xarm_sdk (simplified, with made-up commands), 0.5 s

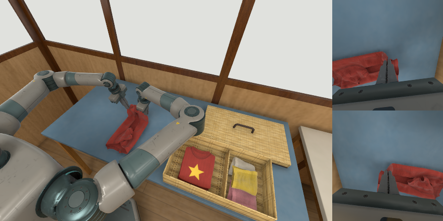R 664 -90 900, 20 15 -97, -98 5 -20, 3. L 665 60 901, 20 -16 -97, 98 -2 20, 3. Base. Camera 64 -476 1658, 64 26 -72, 38 -93 1
right.set_servo_cartesian([663.6, -89.9, 899.8, -168.5, 9.2, -91.1])
right.set_gripper_position(17)
left.set_servo_cartesian([665.1, 60.2, 900.8, 168.1, 8.9, 87.1])
left.set_gripper_position(17)
base.move(0.0, 0.0, 0.0)

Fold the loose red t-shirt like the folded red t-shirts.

right.set_servo_cartesian([626.3, -89.4, 916.8, -166.3, 9.5, -90.7])
right.set_gripper_position(36)
left.set_servo_cartesian([627.5, 60.9, 917.7, 166.0, 8.7, 86.9])
left.set_gripper_position(35)
